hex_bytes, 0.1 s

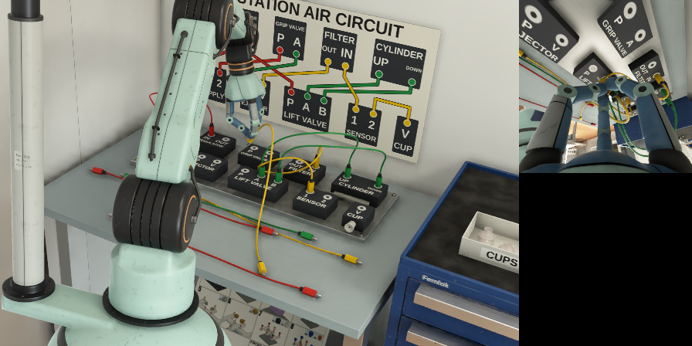R 24 803 1618, 19 97 -14, 97 -20 -11, 2, tips 0 -5 141, 11 1 144, -10 2 143. Base. Camera 934, 3 49 87, 100 -6 0

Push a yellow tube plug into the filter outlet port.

89491585A6A47E08AAEC4800800800800800800800800800800800800
